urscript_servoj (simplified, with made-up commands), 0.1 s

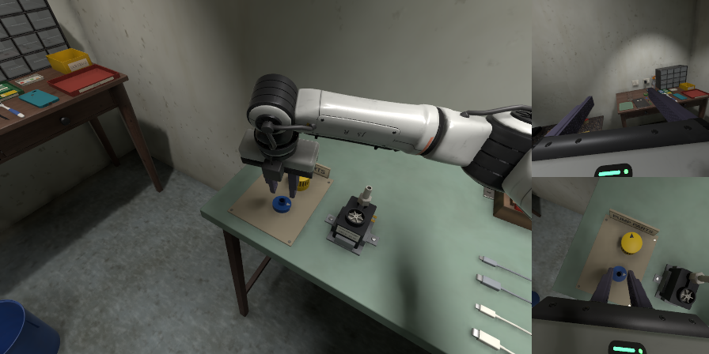R joints 78 27 -80 97 -118 99 98, 522 -135 64, 25 -17 -95, -52 -85 1, 33. L joints 140 6 63 134 122 99 -113, 218 643 467, 76 65 -7, 65 -76 0, 128. Torso joints 296. Base. Head -12 45. Camera 150 -17 488, 69 -15 -71, -21 -98 0
right: servoj([1.3587, 0.4664, -1.3962, 1.6952, -2.0572, 1.7326, 1.7065])
right: rq_move(190)
left: servoj([2.4501, 0.1034, 1.0981, 2.3305, 2.1370, 1.7308, -1.9714])
left: rq_move(0)
set_torso([0.296])
set_base([0.000, 0.000, 0.0000])
set_head([-0.2082, 0.7843])

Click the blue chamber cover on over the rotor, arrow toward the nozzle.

right: servoj([1.3496, 0.4685, -1.4013, 1.6982, -2.0726, 1.7166, 1.7083])
left: servoj([2.4507, 0.1043, 1.0988, 2.3300, 2.1373, 1.7313, -1.9721])
set_base([0.000, 0.000, -0.0001])
